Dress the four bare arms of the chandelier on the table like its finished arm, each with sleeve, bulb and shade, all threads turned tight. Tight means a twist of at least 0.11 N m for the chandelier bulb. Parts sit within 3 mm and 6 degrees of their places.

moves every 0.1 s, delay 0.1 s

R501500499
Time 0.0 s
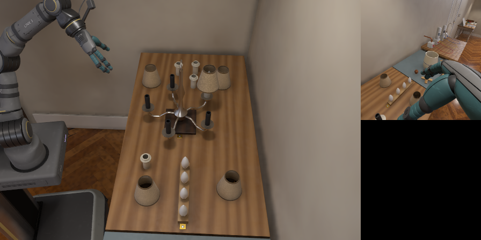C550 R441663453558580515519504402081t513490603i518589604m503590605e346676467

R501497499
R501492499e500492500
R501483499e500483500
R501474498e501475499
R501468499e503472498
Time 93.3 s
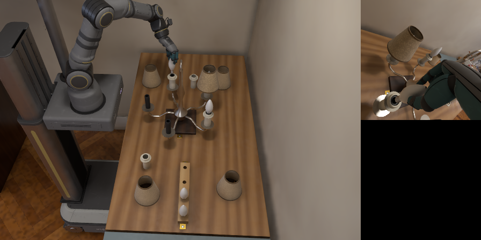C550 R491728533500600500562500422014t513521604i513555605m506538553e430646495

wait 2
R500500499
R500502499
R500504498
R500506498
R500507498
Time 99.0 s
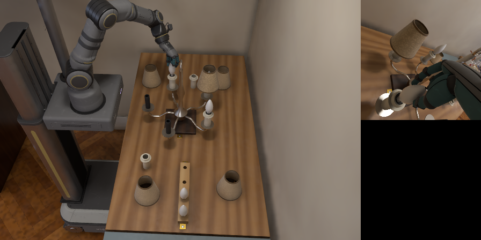C550 R491734533501600500562500422008t502523605i523550605m506538558e432648496

Rt512511497i494491496
Rt511512497i495490496
Rt510513496i496489496
hold
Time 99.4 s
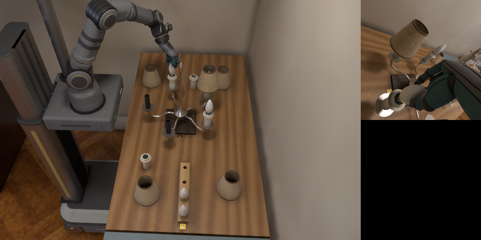C550 R491734532501600500562500422013t509520605i517554605m506538558e432648496

Rt504500500i498502500
Rt502497500i499505500
Rt500496500i499505500
R501500499t496497500i504503500
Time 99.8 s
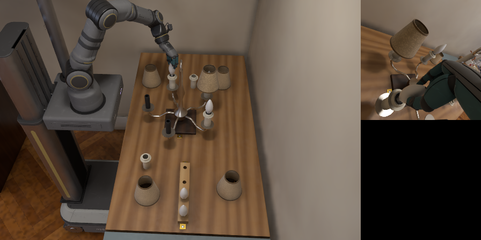C550 R491734532501600500562500422016t514519605i513555605m506538558e432648496

Rt489500500i509500500
Rt485504500i514496500
Rt487507500i513494500
Rt495509499i506492499
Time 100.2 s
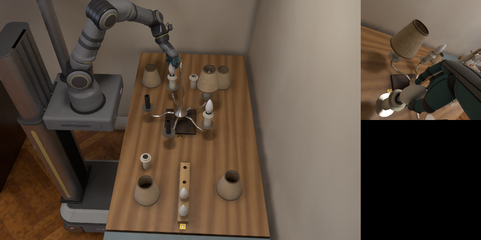C550 R491734533500600500562500422019t505516605i521558605m506538558e432648496

Rt504512499i498489498
Rt509513499i493487497
Rt511509500
Ri494491497
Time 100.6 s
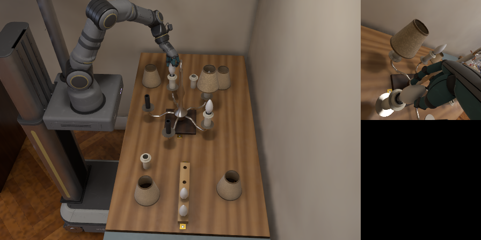C550 R491734533500600500562500422007t500524605i526549605m506538558e432648496

Rt510509499i494492497
Rt511509498i494492496
Rt512510497i494492496
Rt512511497i494491496
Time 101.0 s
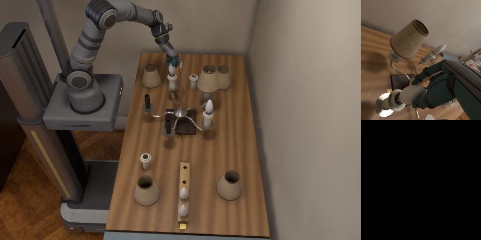C550 R491734532501600500562500422009t502523605i523550605m506538558e432648496

Rt511512497i494491497
Rt511513497
Ri497489496
Rt504500500i497501500
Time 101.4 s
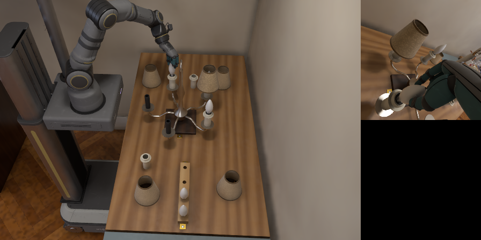C550 R491734532501600500562500422014t510520605i515554606m506538558e432648496

Rt502498499i498504500
Rt501496499i499505500
Rt499497500i502504500
Rt492499500i507501500
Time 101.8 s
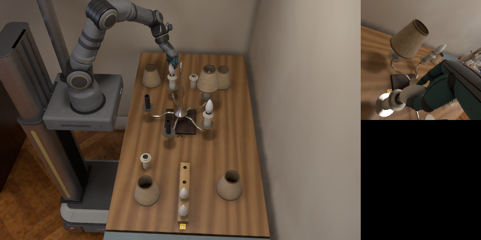C550 R491734533500600500562500422018t513517605i512557605m506538558e432648496

Rt487503500i513497500
R500500499t486506500i514494500
Rt491508500i508493500
Rt500510500i501491499
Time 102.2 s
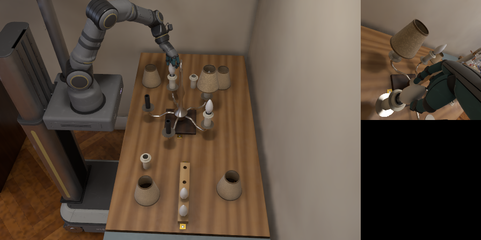C550 R491734532500600500562500421017t502518605i524556606m506538558e432648496

Rt507513499i494488497
Rt509513498i493487496
Rt510509499i494491497
Rt511508499
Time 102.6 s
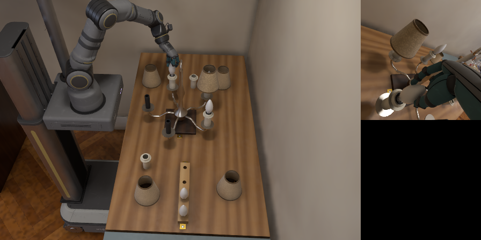C550 R491734533500600500562500422007t500525605i525550605m506538558e432648496

Ri494492496
Rt511509498
Rt512510497i494491496
Rt512511497i494491496
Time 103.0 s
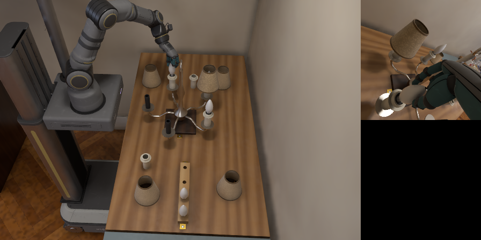C550 R491734532501600500562500422010t503522605i522551605m506538558e432648496

Ri494490496
Rt510513497
hold
Rt503499499i498502500
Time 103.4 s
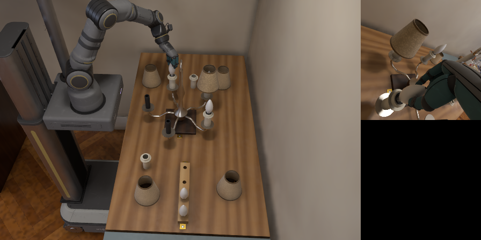C550 R491734532500600500562500422014t511519605i514554605m506538558e432648496

Rt502496499i499505500
Rt500496499i500505500
Rt495498500i505503500
Rt488502500i511499500
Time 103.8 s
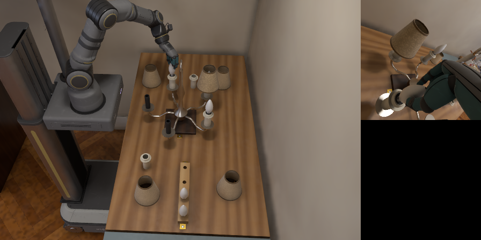C550 R491734533501600500562500422019t514516604i512558605m506538558e432648496

Rt485505500i514495500
Rt488507500i511493500
Rt496509500i504492499
Rt504512500i496489498
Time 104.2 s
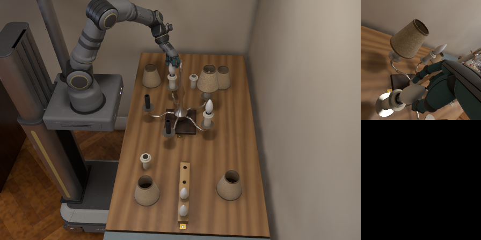C550 R491734532500600500562500422015t500519605i526555605m506538558e432648496

Rt509514499i493487497
Rt511509499i494491497
hold
Rt511508499i495492497
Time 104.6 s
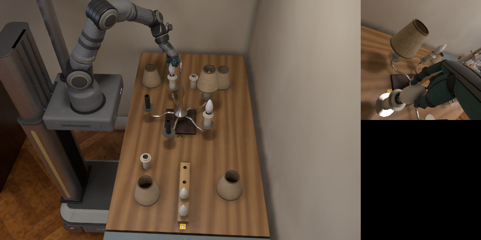C550 R491734533501600500562500421006t500525605i525549605m506538558e432648496

Rt511509498i494492496
Rt512510497i494492496
Rt512510497i494491496
Rt511512497i494490497
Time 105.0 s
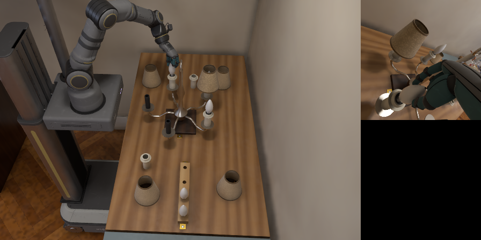C550 R491734532501600500562500422011t504522605i521552605m506538558e432648496

Rt510513497
Rt509514497
Rt504500500i498501500
Rt503497500i499504500
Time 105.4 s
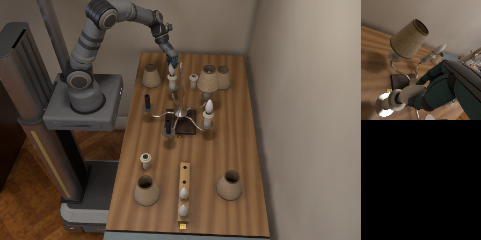C550 R491734532501600500562500422014t512520605i514554606m506538558e432648496

Rt502496500i499505500
Rt497497499i502504499
Rt490500499i508501499
R500500499t485504500i513497500
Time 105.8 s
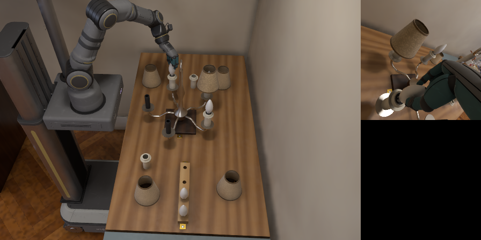C550 R491734533501600500562500422019t514516605i513558605m506538558e432648496

Rt486506500i513494500
Rt493508500i507493500
Rt502511499i499490498
Rt508513499i494487497
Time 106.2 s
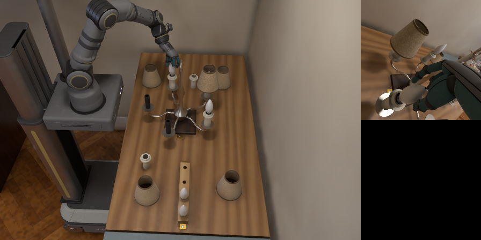C550 R491734533500600500562500421013t498521605i527554605m506538558e432648496

Rt511509499i494489497
hold
R501500499t510508499i494492497
Rt511508499
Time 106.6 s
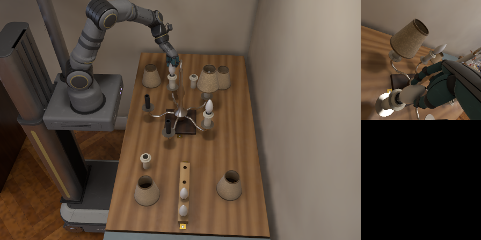C550 R491734532500600500562500421007t501525605i525549605m506538558e432648496

Rt511509498i493492496
Rt512510497i494491496
Rt512511497i494491496
Rt511512497i496490497
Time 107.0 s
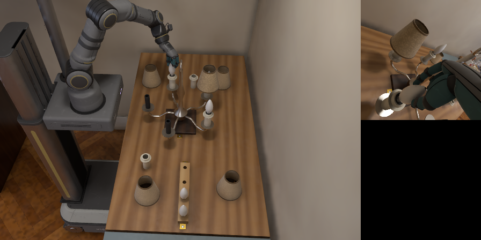C550 R491734532501600500562500422012t505521605i519552605m506538558e432648496

Ri497489497
Rt505501499i497501500
Rt503498500i498503500
Rt502496500i499505500
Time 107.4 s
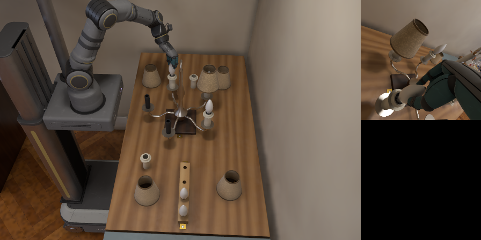C550 R491734532501600500562500422014t512519605i513554605m506538558e432648496

Rt500497500i501504500
Rt494499500i506502500
Rt488502500i512498500
R500500499t485506500i514495500
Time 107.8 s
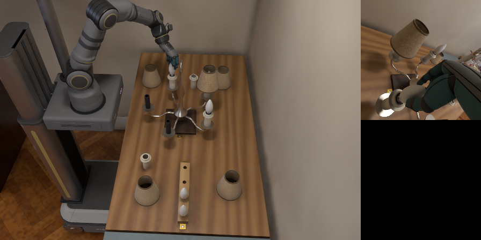C550 R491734533500600500562500422020t512516605i514559605m506538558e433648496

Rt490507500i510493500
Rt498510500i502491499
Rt506512499i496488497
Rt509513498i493487496
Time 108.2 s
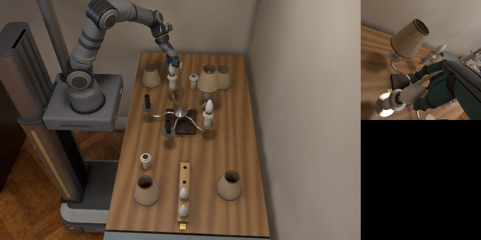C550 R491734533500600500562500421010t499522605i527552606m506538558e433648496

Rt510509499i494491497
Rt510508499
Rt511508499i494492497
Rt511509498i494492496
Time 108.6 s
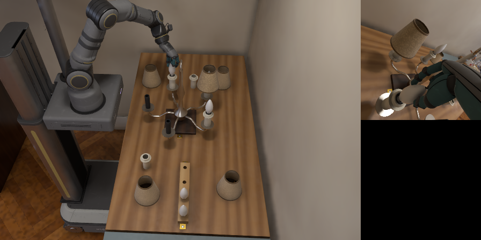C550 R491734533501600500562500422008t502524605i524550605m506538558e433648496

Rt512510497i494492496
Ri494491496
Rt511512497i495490497
Rt510513497i496489497
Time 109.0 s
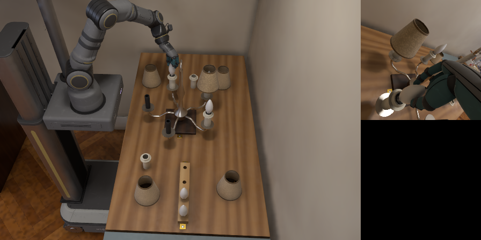C550 R491734532501600500562500422012t507520605i519553605m506538558e433648496

hold
Rt503499500i497502500
Rt502496499i498505499
Rt501496499
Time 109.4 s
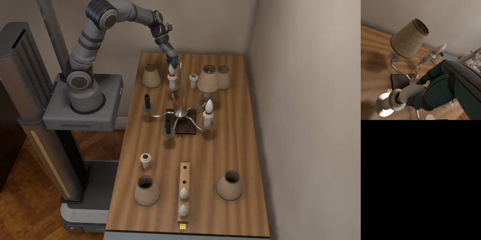C550 R491734532501600500562500422015t513519605i513555606m506538558e433648496

Rt496498500i503503500
Rt490501500i510500500
Rt485504500i514496500
Rt487506500i513494500
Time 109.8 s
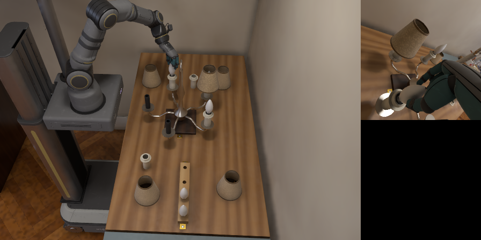C550 R491734533501600500562500422020t512516605i514559605m506538558e433648496

Rt494508500i505492500
Rt503512499i498489498
Rt509514499i493487497
Rt511509499
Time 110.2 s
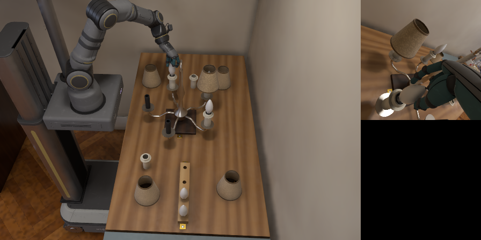C550 R491734533500600500562500421008t499524605i526551605m506538558e433648496

hold
Rt511508499i495492497
Ri494492496
Rt511509498i493492496
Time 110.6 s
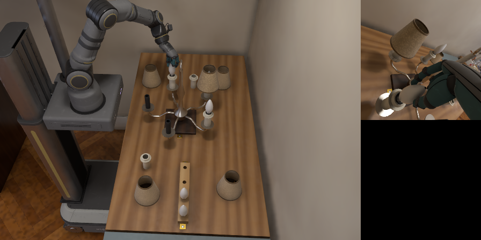C550 R491734532501600500562500422008t502523605i524550605m506538558e433648496

Rt511510497i493491496
Rt512511496i494490496
Ri496490496
Rt509513497
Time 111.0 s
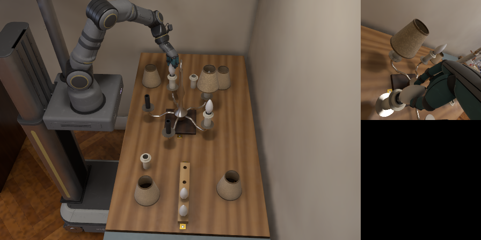C550 R491734532501600500562500422013t508520605i517553605m506538558e433648496

Rt504500500i498501500
Rt503498500i498504500
Rt502496500i498505500
R501500499t499497500i501504500
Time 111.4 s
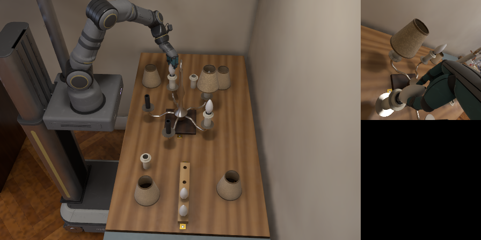C550 R491734532501600500562500422016t513518605i513556605m506538558e433648496

Rt492499500i507501500
Rt486503500i513497500
R500500499t485506500i514494500
Rt491508500i509493500
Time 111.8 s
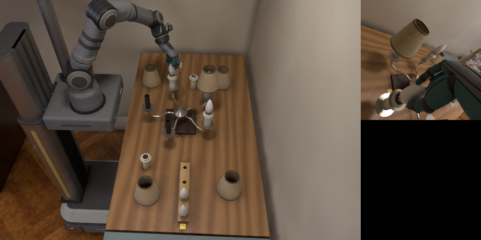C550 R491734532500600500562500422019t507516605i519558605m506538558e433648496

Rt500510500i501491499
Rt507513499i494488497
Rt509513498i492487496
Rt510508499i494491497
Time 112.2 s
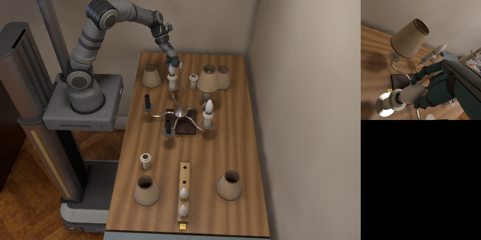C550 R491735533500600500562500421008t499524605i527550605m506538558e433648496

Rt511508499
Rt511508499i494492497
Rt511509498i494492496
Rt512510497i494491496
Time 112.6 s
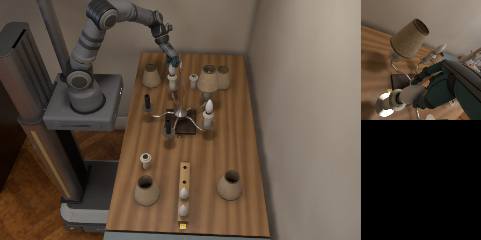C550 R491734532501600500562500422009t502523605i523550605m506538558e433648496

Rt511511497i494491496
Rt511513496
Ri496489497
hold
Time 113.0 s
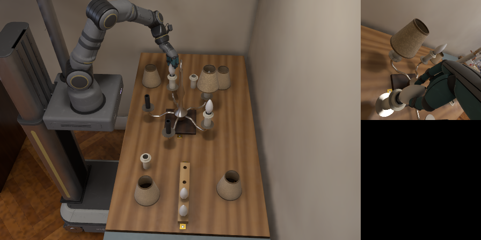C550 R491735532501600500562500422013t509520605i517553605m506538558e433648496

Rt503499500i498502500
Rt502496500i499505500
R501500499t500496500
Rt495498500i505503500
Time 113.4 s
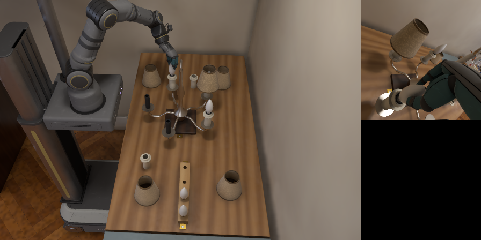C550 R491734532501600500562500422016t514518605i512556606m506538558e433648496

Rt488501500i511499500
Rt485505500i515495500
Rt488507500i511494500
Rt496509500i504492499
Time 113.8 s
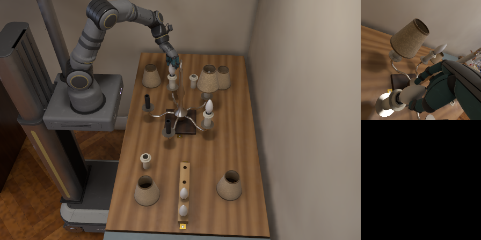C550 R491735532500600500562500421018t504517605i522557606m506538558e433648496

Rt504512499i496489497
Rt509513498i493487496
Rt511509499
Ri495491497
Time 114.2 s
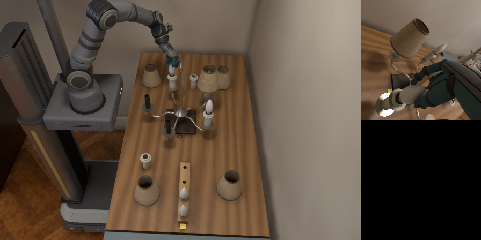C550 R491735532500600500562500422006t500525605i525549605m506538558e433648496

Rt511508499i494492497
Rt511509498
Rt512510497i494492496
Rt512511497i494491496
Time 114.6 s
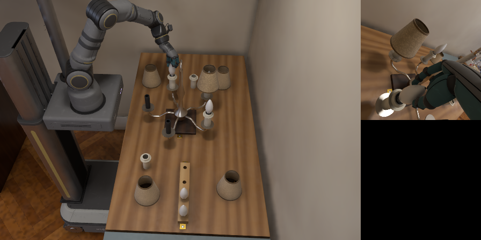C550 R491735532501600500562500422009t502523605i523550605m506538558e433648496

Rt511512497i494491496
Rt510513497
Ri498489497
Rt504500499i498502500
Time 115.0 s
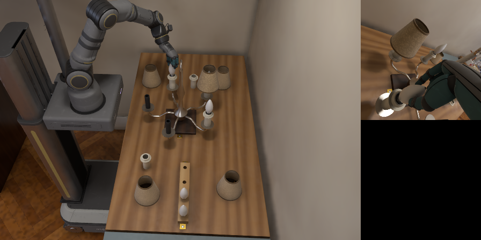C550 R491735532501600500562500422014t510519605i515554605m506538558e433648496

Rt503497499i498505500
Rt502496500i499505500
Rt497497500i502504500
Rt491500500i509500500
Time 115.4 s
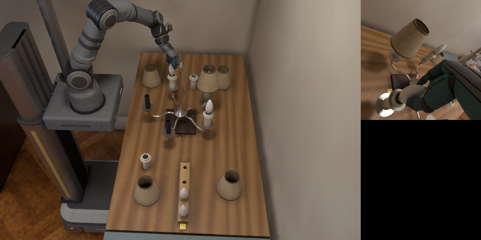C550 R491735532501600500562500422018t514517604i512558605m506538558e433648496

R500500499t485504500i513496500
Rt486506500i513494500
Rt493508500i507493500
Rt502511499i499490498
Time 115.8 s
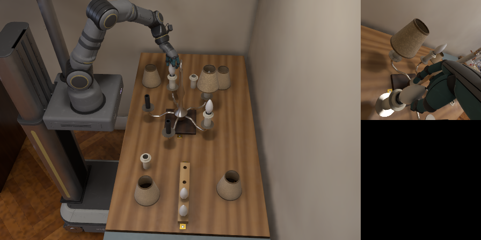C550 R491735532500600500562500421016t501518605i525556605m506538558e433648496

Rt508514499i494487497
Rt511510500i493489497
Rt510508499
Rt510508499i494492497
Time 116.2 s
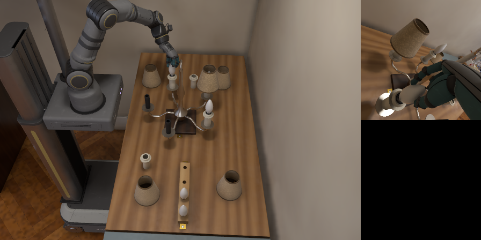C550 R491735532500600500562500421007t501524605i525549605m506538558e433648496

Rt510509498
Rt511510498i494491496
Rt512510497i494491496
Rt512511497i494491496
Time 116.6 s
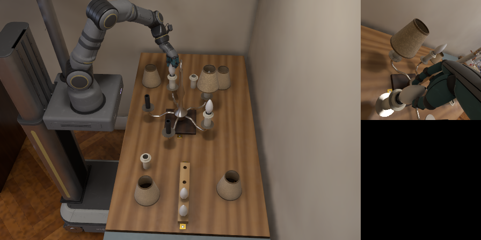C550 R491735532501600500562500422010t503522605i522551606m506538558e433648496

Rt511512497i495490496
Rt509514496
Rt504501500i497501500
Rt502498499i498503500
